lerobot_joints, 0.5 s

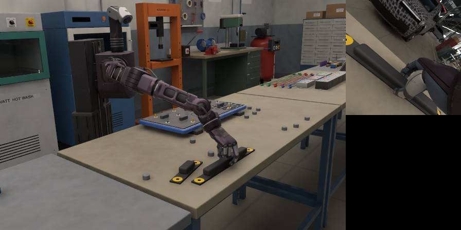R joints 92 55 -120 52 87 -36 37, 598 -504 19, 0 0 -100, 86 -51 0, 28, tips 13 16 105, 20 57 106, 5 58 105, -8 34 56, -18 33 50. Torso joints 628. Base. Camera 611 -1561 468, -18 95 -26, 98 18 -3
{"j1.pos": 92.5, "j2.pos": 55.4, "j3.pos": -120.5, "j4.pos": 51.6, "j5.pos": 86.5, "j6.pos": -36.4, "j7.pos": 37.3, "grip.pos": 35, "thumb_x.pos": 12.8, "thumb_y.pos": 16.4, "thumb_z.pos": 104.8, "index_x.pos": 19.9, "index_y.pos": 56.7, "index_z.pos": 105.5, "middle_x.pos": 5.4, "middle_y.pos": 58.0, "middle_z.pos": 105.0, "ring_x.pos": -8.4, "ring_y.pos": 33.8, "ring_z.pos": 56.0, "little_x.pos": -17.7, "little_y.pos": 32.9, "little_z.pos": 49.7, "t1.pos": 628.3, "forward.pos": 0.0, "left.pos": 0.0, "turn_left.pos": 0.0}

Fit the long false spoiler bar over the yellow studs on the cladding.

{"j1.pos": 92.5, "j2.pos": 55.5, "j3.pos": -120.5, "j4.pos": 51.6, "j5.pos": 86.5, "j6.pos": -36.4, "j7.pos": 37.4, "grip.pos": 11, "thumb_x.pos": 14.3, "thumb_y.pos": 37.4, "thumb_z.pos": 99.3, "index_x.pos": 18.9, "index_y.pos": 46.5, "index_z.pos": 102.6, "middle_x.pos": 4.9, "middle_y.pos": 47.7, "middle_z.pos": 101.8, "ring_x.pos": -8.4, "ring_y.pos": 33.8, "ring_z.pos": 53.4, "little_x.pos": -17.9, "little_y.pos": 33.6, "little_z.pos": 49.1, "t1.pos": 628.3, "forward.pos": 0.0, "left.pos": 0.0, "turn_left.pos": 0.0}
